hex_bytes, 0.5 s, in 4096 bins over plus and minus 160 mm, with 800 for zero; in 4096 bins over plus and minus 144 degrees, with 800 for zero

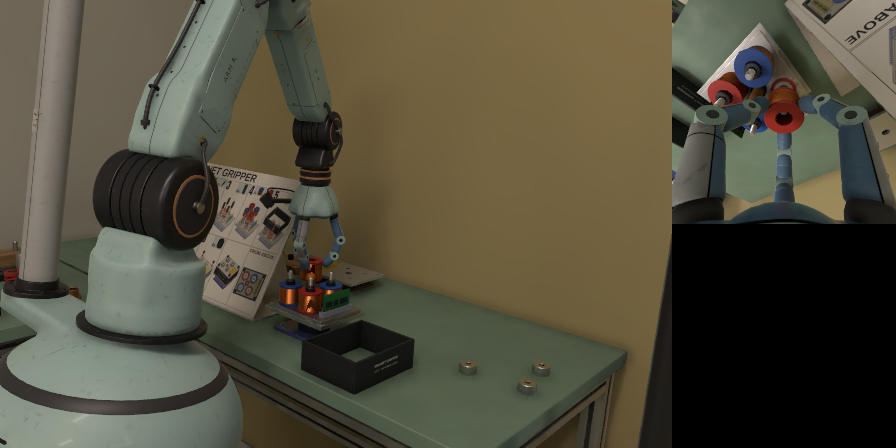R -33 342 1219, -1 100 1, 38 0 92, 38, tips 0 -26 146, 23 13 147, -24 15 146. Base. Camera 472, 1 22 98, 100 -5 0

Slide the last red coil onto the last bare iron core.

8057E88D4800800800D61800800800800800800800800800800800800
